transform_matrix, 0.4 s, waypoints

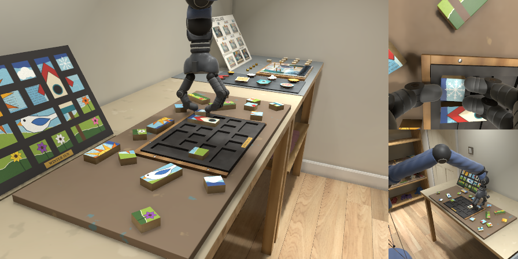R 479 -896 847, -6 18 -98, -87 47 14, 29, tips 0 -27 159, 15 24 160, -15 24 160. Base. Camera 594 104 1190, -8 -92 -38, -100 8 3
matrix: -0.489 -0.870 -0.058 0.479 -0.863 0.473 0.176 -0.896 -0.125 0.136 -0.983 0.847; gripper: 0.029; thumb: 0.000 -0.027 0.159; index: 0.015 0.024 0.160; middle: -0.015 0.024 0.160
base: 0.000 0.000 0.000

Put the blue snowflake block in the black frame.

matrix: -0.490 -0.870 -0.054 0.480 -0.872 0.488 0.034 -0.894 -0.003 0.064 -0.998 0.843; gripper: 0.014; thumb: 0.000 -0.022 0.157; index: 0.015 0.021 0.159; middle: -0.015 0.020 0.159
base: 0.000 0.000 -0.001
